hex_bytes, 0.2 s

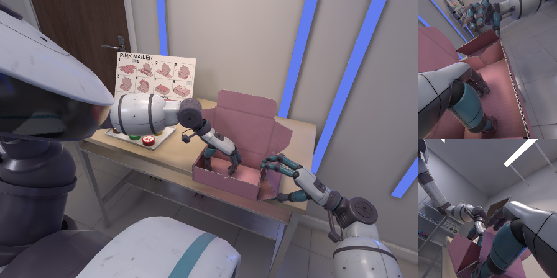R 224 555 560, -75 44 50, -36 -90 26, 105, tips 23 -7 152, 30 119 154, 6 119 154. L 68 622 684, 1 100 2, -99 1 10, 59, tips 21 -18 153, 30 -97 155, 5 -98 155. Base. Camera 1445, 2 58 82, 100 -4 0

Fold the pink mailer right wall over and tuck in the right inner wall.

7F28187FF8008008003D87F28178088008008008008008008008008008008008008328008008008007FB7F3800800800800800800
